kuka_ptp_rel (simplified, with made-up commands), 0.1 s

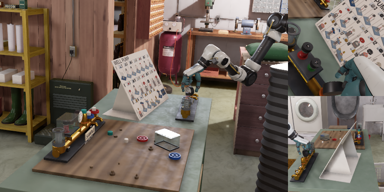R joints 13 18 107 -3 -88 32, 466 -401 988, 2 0 -100, 85 -53 2, 35, tips 15 12 124, 15 82 125, 6 44 74, -10 40 66, -21 40 59. Torso joints 446. Base. Camera 1891 808 1482, -65 -71 -28, -75 66 4

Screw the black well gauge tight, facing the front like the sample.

PTP_REL {A1 2.52, A2 -2.92, A3 -4.06, A4 -7.66, A5 -3.08, A6 8.05}
GRIP(34.9)
